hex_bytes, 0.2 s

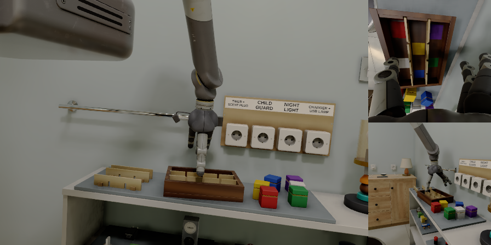R 69 211 974, 0 99 15, 0 -15 99, 152, tips 0 -90 177, 30 117 163, 0 90 178, -30 117 163. Camera 323, 1 9 100, 100 -7 0

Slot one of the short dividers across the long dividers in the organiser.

83A80C7F37FA81981203180087180280080D7F78007958048008187EC
